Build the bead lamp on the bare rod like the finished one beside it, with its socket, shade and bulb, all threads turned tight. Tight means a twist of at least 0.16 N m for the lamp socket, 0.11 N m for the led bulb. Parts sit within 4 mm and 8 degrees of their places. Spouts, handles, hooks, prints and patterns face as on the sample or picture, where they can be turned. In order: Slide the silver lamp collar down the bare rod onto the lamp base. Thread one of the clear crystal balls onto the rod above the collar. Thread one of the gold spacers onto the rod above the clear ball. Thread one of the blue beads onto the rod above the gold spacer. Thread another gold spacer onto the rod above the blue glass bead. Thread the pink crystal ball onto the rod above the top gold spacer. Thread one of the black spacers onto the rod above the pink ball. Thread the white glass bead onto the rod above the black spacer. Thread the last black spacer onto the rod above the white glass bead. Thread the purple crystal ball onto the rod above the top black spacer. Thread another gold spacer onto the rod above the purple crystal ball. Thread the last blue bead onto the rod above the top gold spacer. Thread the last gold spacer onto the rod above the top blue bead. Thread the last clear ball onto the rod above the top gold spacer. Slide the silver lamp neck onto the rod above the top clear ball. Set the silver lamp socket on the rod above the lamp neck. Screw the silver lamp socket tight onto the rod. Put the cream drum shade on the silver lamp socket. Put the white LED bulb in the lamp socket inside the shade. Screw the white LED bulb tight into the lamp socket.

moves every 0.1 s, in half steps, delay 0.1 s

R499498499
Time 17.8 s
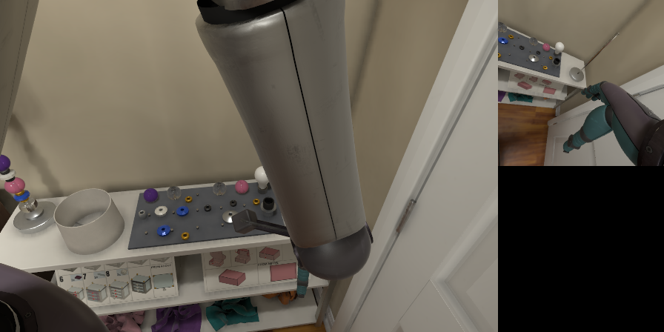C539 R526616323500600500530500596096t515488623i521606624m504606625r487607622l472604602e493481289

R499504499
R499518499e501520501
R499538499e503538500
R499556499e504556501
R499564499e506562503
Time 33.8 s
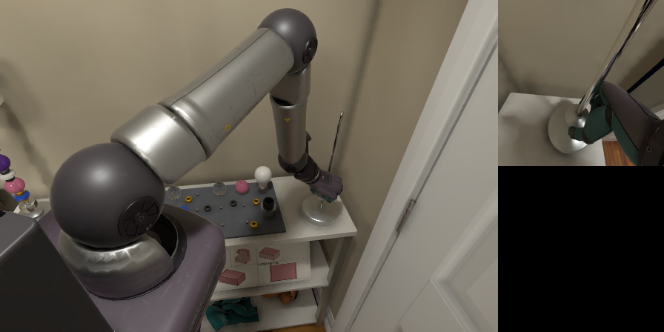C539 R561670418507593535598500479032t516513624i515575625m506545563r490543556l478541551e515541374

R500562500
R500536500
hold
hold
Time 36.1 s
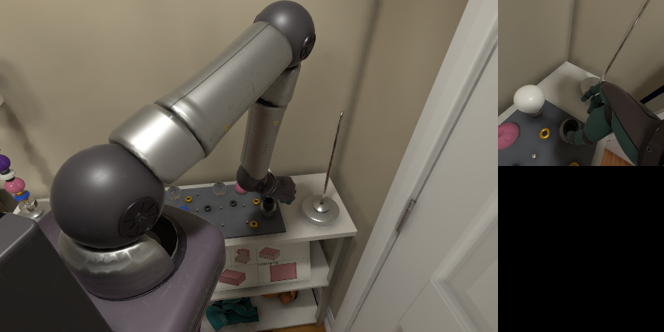C539 R516668418485592537593501536046t515505624i515588625m506543574r490541566l478540559e512536374

R376472561504450501500l501499501
R375474562503450503500
R372482562503450503500
R375494562503454500500
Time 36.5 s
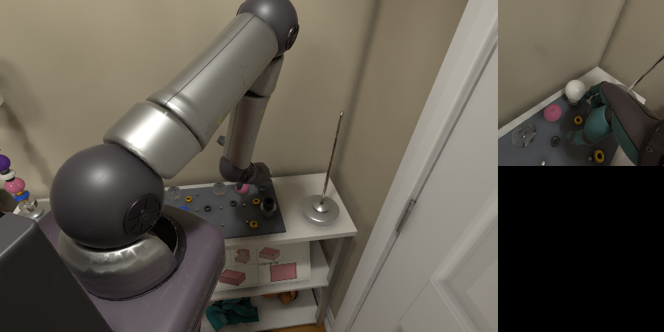C539 R499665427476591533582501557046t515505624i515588625m506543574r490540566l479539560e507534377

R379520558503462500500
R393544552503474500500
R417556539501484501500e466566537
R444552526
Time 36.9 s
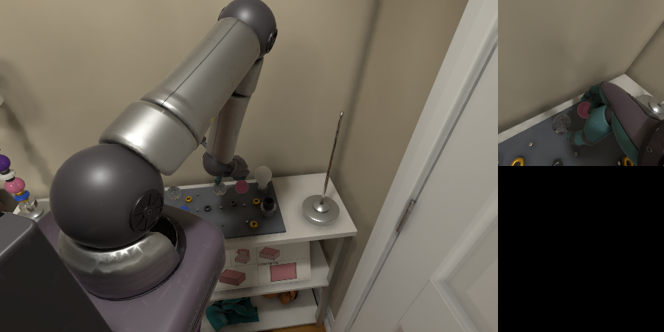C539 R480668436470591529569500573046t515505624i515588625m506543574r490540566l479539560e500537382

R469534512
hold
hold
hold
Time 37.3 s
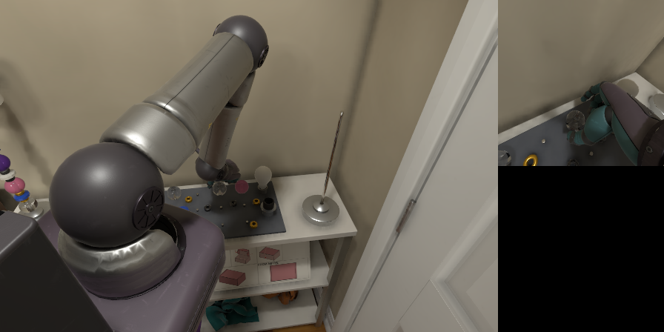C539 R474674439469591528567500574046t515505624i515588625m506543574r490540566l479539560e496545386

hold
R501514499t500502500i500498500
R501530499t501506500i501493500m500500499r500500499l500501499
R501546499t500501500i500498500m500501500r500501500l500501500
R501552501t500506500i500494500m500500499r500500499l500500499
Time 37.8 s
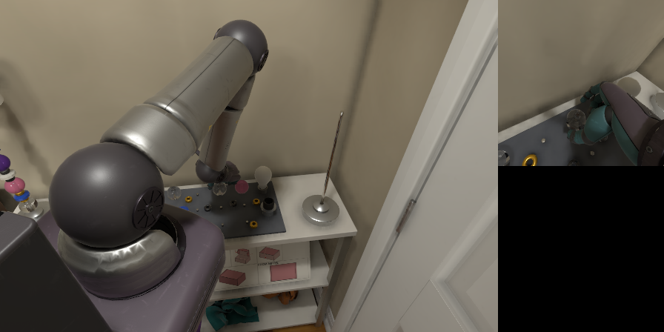C539 R474676439469591528567500574040t515508624i515584625m506543573r490540566l479539559e496547386

R501548499t500501500i500501500m500500501r500500501l500500501
R501538499t500501500i500501500
R501522499i500502500
hold
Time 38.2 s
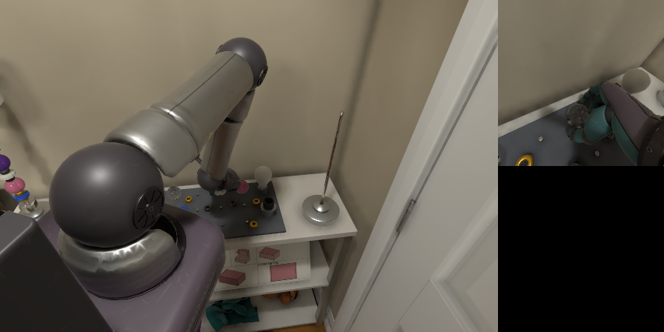C539 R474684439469591528567500574039t515510624i515584625m506543574r490540567l478539560e496554387

R501502499r500500499
hold
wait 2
Rt500505500i500495500
hold
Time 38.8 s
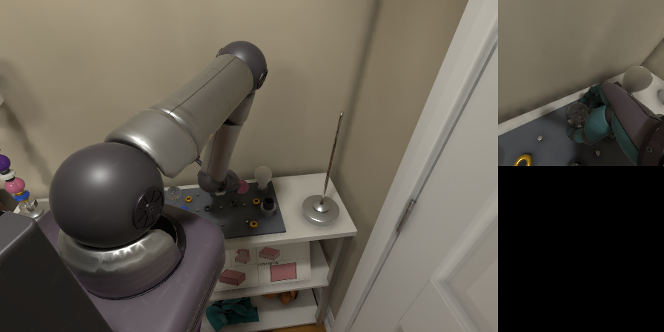C539 R474685439469591528567500574039t515510624i515584625m506543574r490540566l478539560e496556387

R500498500500498500500i500495500
Rt500503500i500495500
Rt500503500i500495500
Rt500504500i500495500
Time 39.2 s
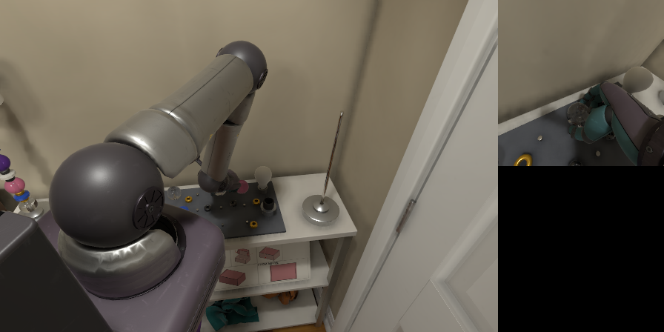C539 R474685439469591528567500575030t515515624i515577625m506543574r490540566l478539560e496556387

R500498497t500504500i500495500
R500494497i500496500l501500499
R500474497t501508499i501491499m500500497r500500498l501500498
R503448497500502500500t501514498i502486497r500500497l501500497
R507410496500506500500m500500497r500500497
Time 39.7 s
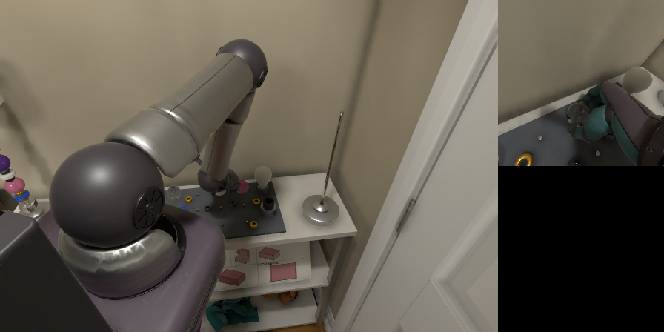C539 R474683439469591528566500575027t515517625i515574626m506543573r490540565l479539559e496555387

R514384489500510500500t501517497i501484497m500500497r500500497l501500497
R530368481500520500500i501485497m500500497r500500497
R546366473500528500500m500500497r500500497l500500498
R563372464500538500500m500500497r500500497l500500498
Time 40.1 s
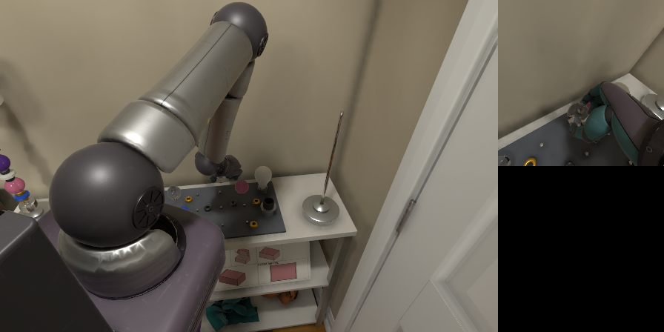C539 R478663437471591531573500568026t515517624i515573626m506544568r490540561l479540555e496534383

R573376457500544500500
R579380454500548500500m500500497r500501498l500501498
R579380454500550500500
R580382455500550500500
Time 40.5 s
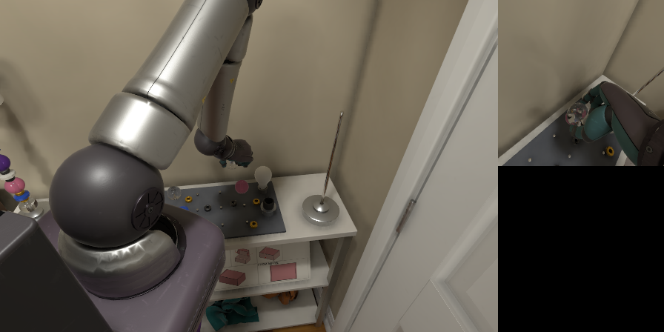C539 R489646432479591536586500551026t515517624i515573626m506544565r490540558l479540553e494519377

R580382455500550500500m500501498r500501499l500501498e468396427
R580382455500548500500
R580382455500548500500
R580380455500548500500r499501499
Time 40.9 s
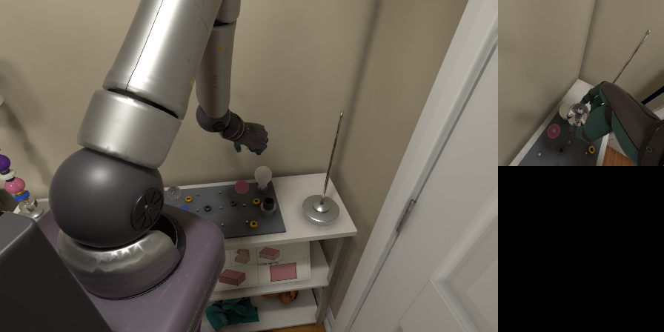C539 R502627425489591541597500526027t515517624i515573626m506545563r490541557l478541551e489502366

R579380457500550500500
R579380457500550500500
R579382457500550500500
R579382457500550500500
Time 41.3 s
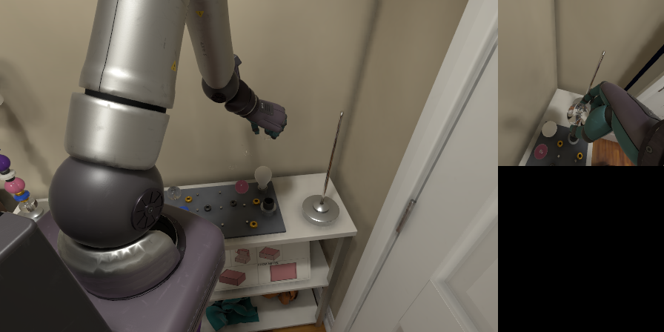C539 R517606418502591542600499496027t515517624i515573626m506545563r490542556l478541551e481486349

R580382458501548501500
R587388462501548501500
R597398469499546501500
R613420485499542501500
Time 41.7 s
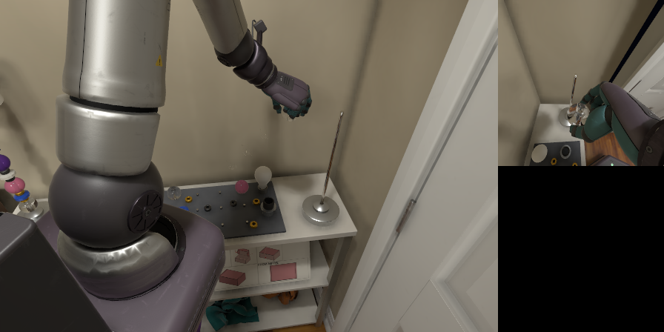C539 R529590413512590541596500473027t515517624i515573626m506545563r490542556l478541551e479481339

R624446502499534501500
R629480520500524500500
R623504531
R601518532
